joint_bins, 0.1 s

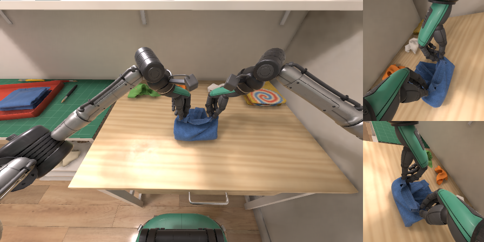R joints 68 52 -51 116 73 -81 21, 481 -126 125, -20 0 -98, 80 58 -16, 0, tips 16 49 123, 21 64 124, 4 61 125, -12 58 121, -28 60 109. L joints 68 28 -53 110 58 -90 32, 479 1 124, -21 0 -98, -81 57 17, 0, tips 15 -45 125, 22 -60 125, 4 -59 126, -13 -52 121, -27 -54 110. Torso joints 191. Base. Head 0 38. Camera 168 0 454, 66 0 -75, 0 -100 0

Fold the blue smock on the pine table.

130 124 127 122 128 125 128 0 128 128 128 128 128 128 128 128 128 128 128 128 128 128 128 129 127 129 123 130 128 126 1 128 128 128 128 128 128 128 128 128 128 128 128 128 128 128 128 128 128 128 128 128
